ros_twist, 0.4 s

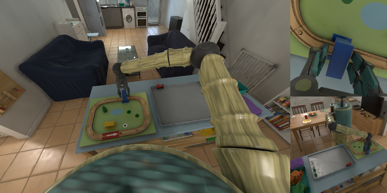R 677 229 84, 0 1 -100, -28 96 1, 56. Base. Camera 129 7 661, 68 6 -74, 9 -100 0

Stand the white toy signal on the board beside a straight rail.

twist: {linear: {x: 0.002, y: -0.027, z: 0.098}, angular: {x: 0.00, y: 0.00, z: 0.00}}
gripper: {position: 0.056}
cmd_vel: {linear: {x: 0.000, y: 0.000}, angular: {z: 0.000}}
